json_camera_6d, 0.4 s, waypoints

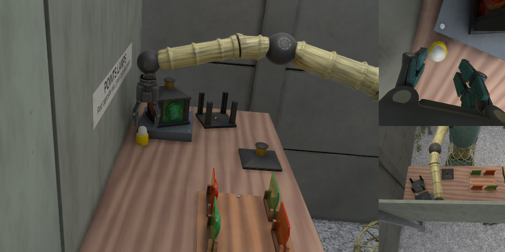R -165 -21 1505, -9 91 41, 99 6 9, 64. Base. Camera 1572, 8 -91 -41
{"arm": {"position": [-0.165, -0.021, 1.505], "rotation": [-0.057, -0.419, 0.906, 0.995, 0.055, 0.088], "gripper": 0.064}, "base": [0.000, 0.000, 0.000]}

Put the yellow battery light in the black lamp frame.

{"arm": {"position": [-0.170, 0.032, 1.529], "rotation": [-0.027, -0.417, 0.909, 0.996, 0.068, 0.060], "gripper": 0.064}, "base": [0.000, 0.000, 0.000]}
